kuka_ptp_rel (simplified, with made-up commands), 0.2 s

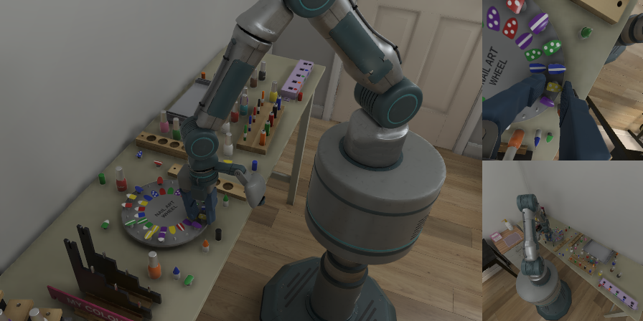R joints -60 38 115 6 31 -56, 255 412 848, -8 -4 -100, -93 -36 9, 31. Torso joints 189. Base. Camera -248 969 1672, 46 -61 -64, -78 -63 5

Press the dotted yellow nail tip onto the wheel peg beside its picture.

PTP_REL {A1 0.02, A2 -0.03, A3 0.07, A4 0.03, A5 -0.05, A6 -0.05}
GRIP(39.9)
